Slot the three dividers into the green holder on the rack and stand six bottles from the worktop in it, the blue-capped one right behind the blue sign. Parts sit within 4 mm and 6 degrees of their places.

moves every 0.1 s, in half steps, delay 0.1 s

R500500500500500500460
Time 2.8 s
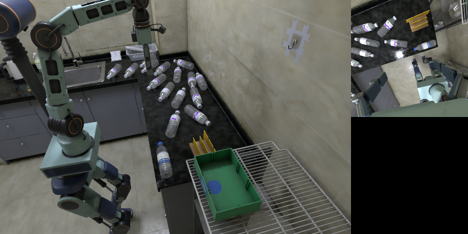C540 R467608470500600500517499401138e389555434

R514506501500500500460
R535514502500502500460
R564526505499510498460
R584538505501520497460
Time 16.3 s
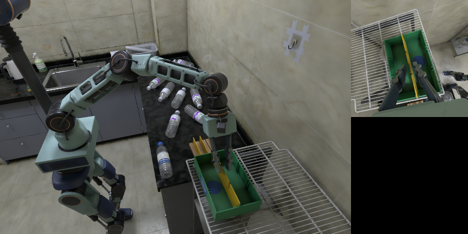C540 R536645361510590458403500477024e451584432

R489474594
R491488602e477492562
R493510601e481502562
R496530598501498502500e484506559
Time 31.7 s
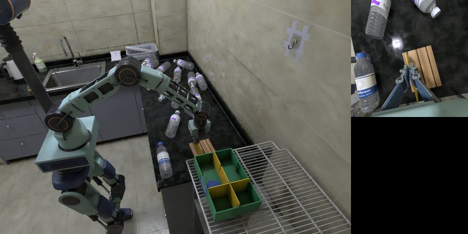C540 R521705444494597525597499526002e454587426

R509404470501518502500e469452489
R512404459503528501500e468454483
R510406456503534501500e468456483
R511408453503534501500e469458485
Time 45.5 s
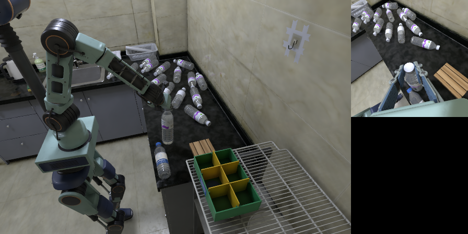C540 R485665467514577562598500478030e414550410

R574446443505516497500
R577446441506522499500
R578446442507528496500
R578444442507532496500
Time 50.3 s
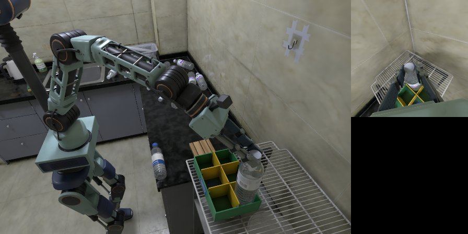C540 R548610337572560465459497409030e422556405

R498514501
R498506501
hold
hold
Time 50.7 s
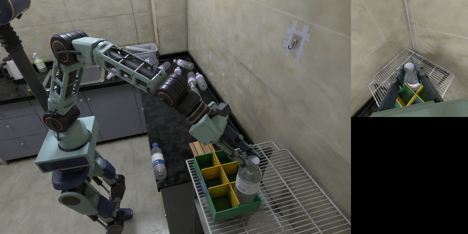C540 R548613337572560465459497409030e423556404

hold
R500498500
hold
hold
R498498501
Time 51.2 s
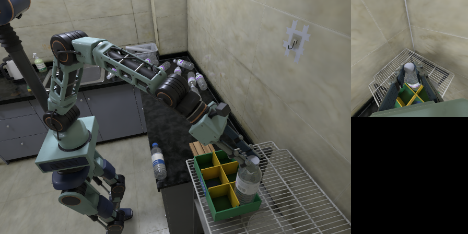C540 R548613337572560465459497409030e423556404

hold
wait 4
R500500500500500500515
hold
hold
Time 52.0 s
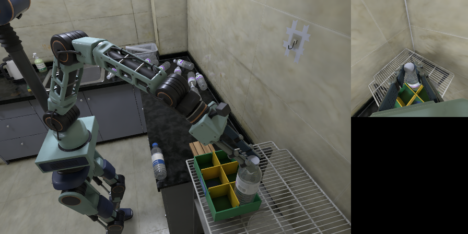C540 R548613337572560465459497409039e423556404

hold
hold
R500500500
R493494504
R481486510
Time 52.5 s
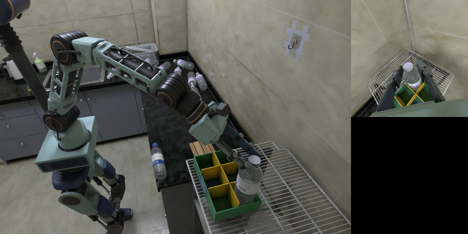C540 R547613337572561465459497409045e422556405

R467478520500502500500
R459476529501502502500
R455490542504504507500
R452514559510512515500
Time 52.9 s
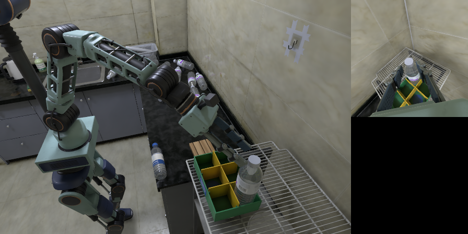C540 R539609343570562465457497410045e414551410

R455542569515516519500
R466564568517518518500
R476578556517520518500
R479582554516520517500
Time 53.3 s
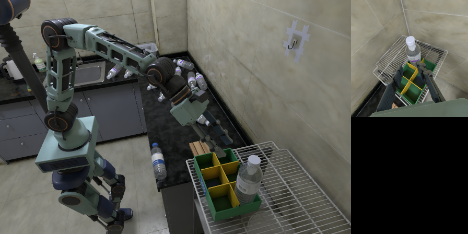C540 R531621357557574464446501416045e414550419

R481572549512516514500
R485552535506510508500
R490532519504504503500
R495514507
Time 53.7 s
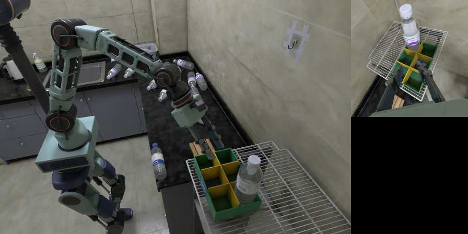C540 R528633365549580464439502421045e417551423

hold
hold
B500500501
B502501508
B504503522
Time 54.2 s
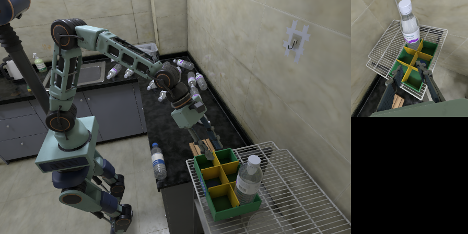C540 R528633366549580465439503421045e417551424

B507504538
B509506552
B510507561
B511508567
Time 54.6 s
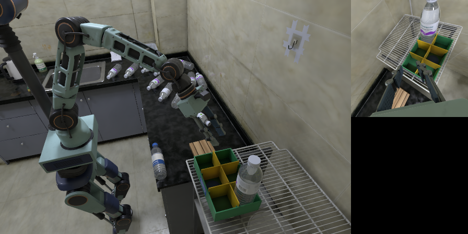C540 R536633389553580472450503414045e418551434

B512508569
B512508568
B511508561
B509507553
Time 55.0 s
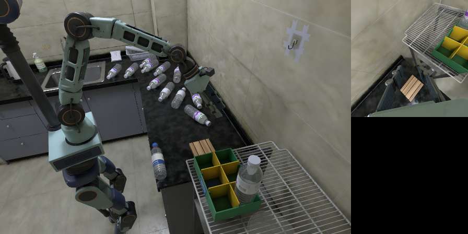C540 R542633429558580483468502405045e418551448

B507505540
B504502525
hold
hold
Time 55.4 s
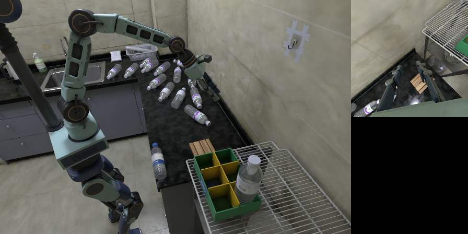C540 R542633449559580489479502402045e417551454

hold
hold
hold
hold
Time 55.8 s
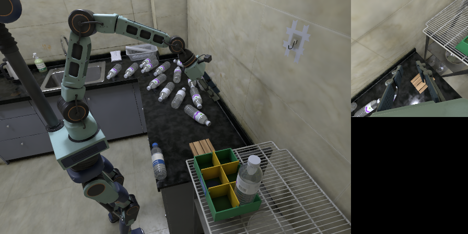C540 R542633448559580489478503402045e417551453

R500518513
R497540529502504504500
R497562545506510511500
R496576556510514515500
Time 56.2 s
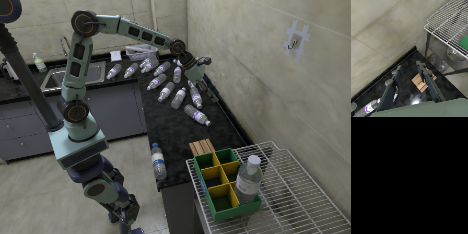C540 R542641454556582489475504403045e420554457

R496584561512518518500
R496586561516522521500
R497588563518524520500
R497586558519524519500
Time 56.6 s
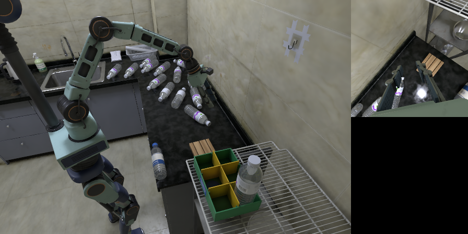C540 R541660467542590490459509409045e431564466

R495586559521522518500
R497584558520522516500
R499588557522524516500
R500588555523524513500
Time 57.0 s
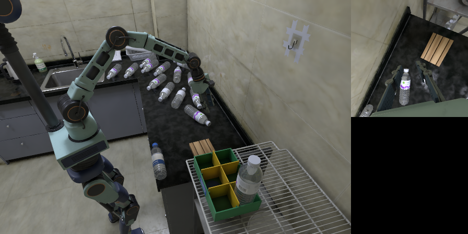C540 R541679481528596498442516420045e442576471

R501588549524524512500
R502586546524524512500
R507592542522524511500
R510588536519520506500
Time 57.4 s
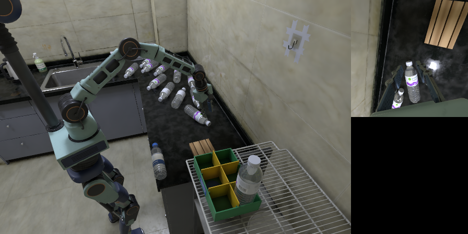C540 R542698491520598510426521436045e452589471

R509572525513512502500
R507550512
R504526507502500499500
R501508502502500499500
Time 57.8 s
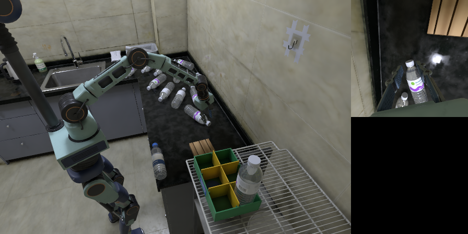C540 R543710495519597514423524441045e456597471

hold
hold
R503516505500498500500
R503536510
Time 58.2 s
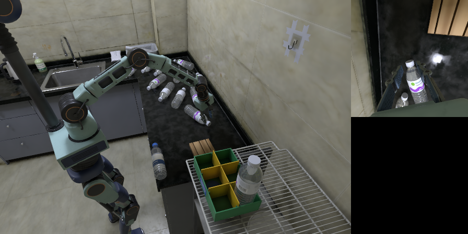C540 R543711495519597515423524441045e457598471

R506552511500498500500
R510552510
R508544507
R506532506
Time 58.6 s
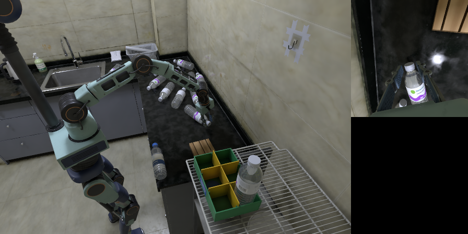C540 R545722497519597515424524440045e460606472

R504516503
hold
hold
hold
R498500501500500500482
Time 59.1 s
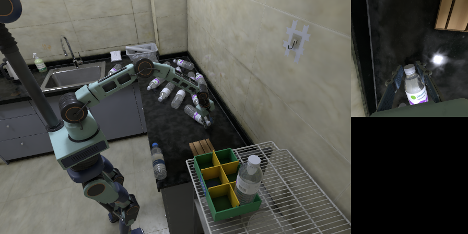C540 R545724497519597515424524440045e460608472

hold
hold
hold
hold
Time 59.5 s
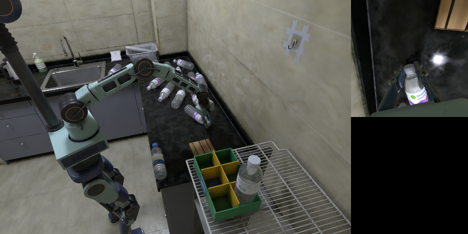C540 R545724498519597515424524440030e460608472

hold
R499490503500498500495
R497472504497496499500
R492442511495492498500
R485414519491490496500
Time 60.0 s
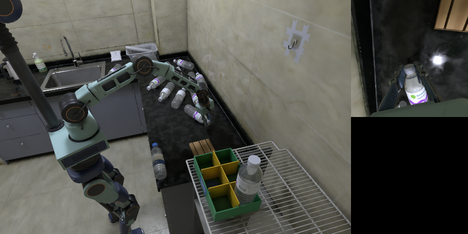C540 R544719499520597513425524438030e458604473

R479400525486490491500
R477396528482490487500
R473398530481486485500
R468408533485482481500
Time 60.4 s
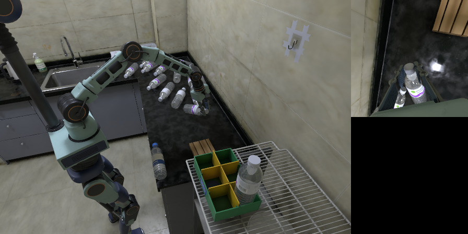C540 R539697505528596503434522429031e444589482

R460420540489476479500
R453432548488472482500
R446446556485472485500
R442460565482470487500
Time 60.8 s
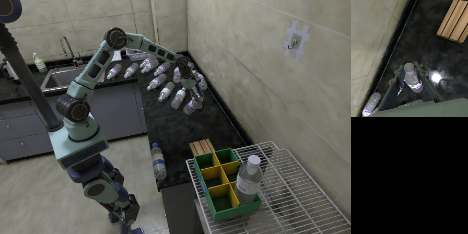C540 R529683515542591500452523415030e427577488

R435470573478472493500
R432482577478476501500
R436490575480482504500
R448494564
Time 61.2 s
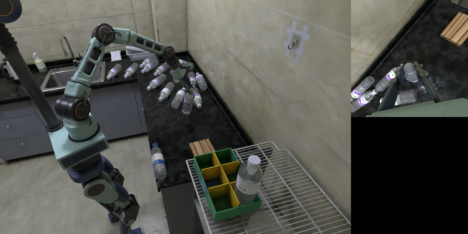C540 R515677531546588493470509405030e414578497

R461484550497498504500
R472462540
R480446522
R491448505502500499500e483482493
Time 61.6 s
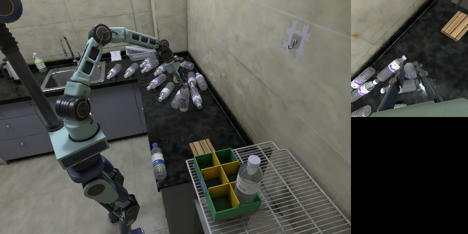C540 R509671540545589492470507405030e409578499

R504454478501500497500
R515452451499500494500
R521446430496500493500
R525440419496502493500
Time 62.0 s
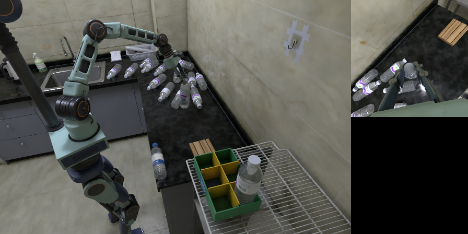C540 R511661530548587492471507405030e406571494

R528440412496502493500
R529442410496502493500
R529444410496504493500
R529444410495504491500
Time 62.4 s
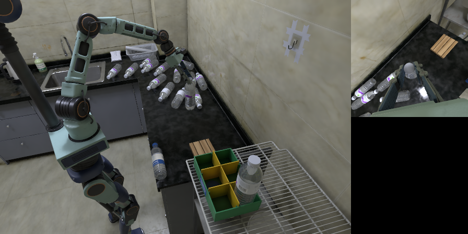C540 R518649511552584489469506405030e405562485

R530444407496502493500
R530444407497502495500
R530444407498504496500
R528446412497504499500
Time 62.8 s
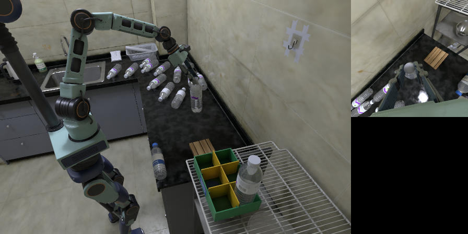C540 R524637490555582486468505405030e405556475

R527448411
R529448410499502498500
R530446407499504498500
R528446408
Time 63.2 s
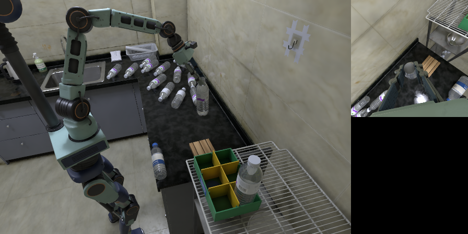C540 R531627470555582484466504406030e408552465

R528448408
R527446406499502498500
R525448407497504499500
R525446407497504499500
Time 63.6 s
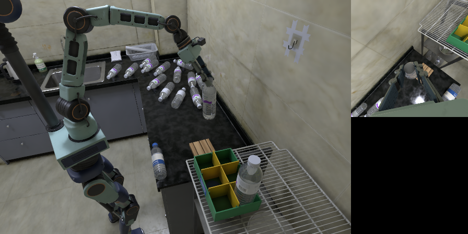C540 R536616450554582482464503407030e412550457

R525448407
R522448405499502498500
R519446404499504498500
R515446406497504499500
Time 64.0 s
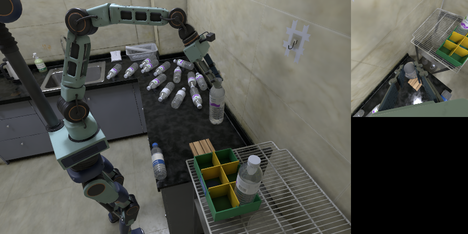C540 R541605429553583480462502408030e417551451

R512448408
R508448405497502499500
R505448400
R501452400499504498500
